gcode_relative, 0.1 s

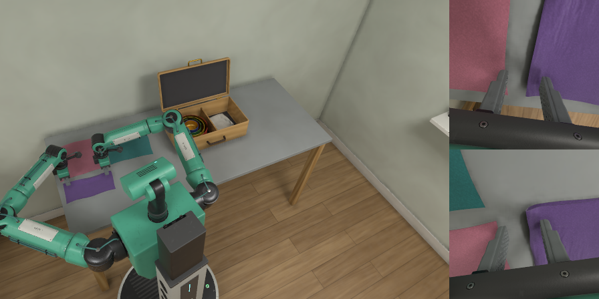R 584 22 826, -1 1 -100, -98 20 1, 40. L 625 209 827, 0 -1 -100, -98 20 0, 40. Base. Camera -577 311 2293, 48 -46 -75, -60 -79 11

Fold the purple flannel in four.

T1 G91 G1 X2.2 Y-0.9 Z6.7 A0.0 B0.0 C0.0 S43.7
T2 G91 G1 X2.4 Y-0.4 Z7.5 A0.0 B0.0 C0.0 S43.7
